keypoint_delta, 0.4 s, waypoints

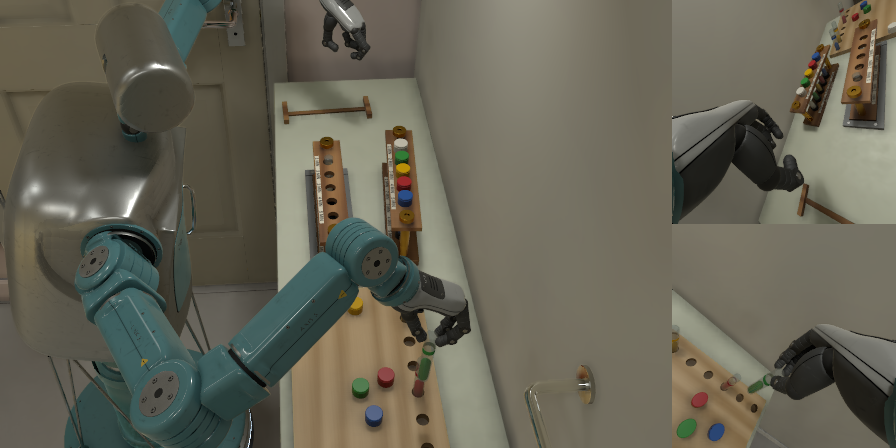R 136 841 607, 0 100 0, 100 0 8, 10, tips 15 35 123, 21 61 126, 4 60 124. L 23 855 1326, 0 100 0, -81 0 59, 19, tips 17 -23 106, 17 -71 107, 6 -43 75. Base. Camera 1066, 0 72 70, 100 0 0

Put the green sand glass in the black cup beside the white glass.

R472473587512500501492500500t502513496i499490497m500498499 L500500500504500497497500503t501500500i501501499m500500500 B500500500
